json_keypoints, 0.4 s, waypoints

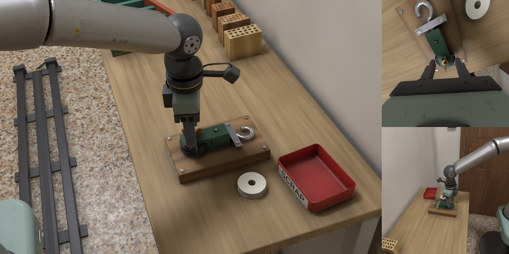R 509 110 924, 0 0 -100, -32 -95 0, 50. Camera 360 -542 1552, 16 72 -68, 95 -29 -8
{"arm": {"points": [508.4, 110.7, 1043.9, 519.8, 143.3, 923.8, 497.8, 77.1, 924.0]}}

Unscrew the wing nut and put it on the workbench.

{"arm": {"points": [532.4, 121.3, 1052.9, 547.2, 152.6, 932.8, 518.8, 88.8, 933.0]}}
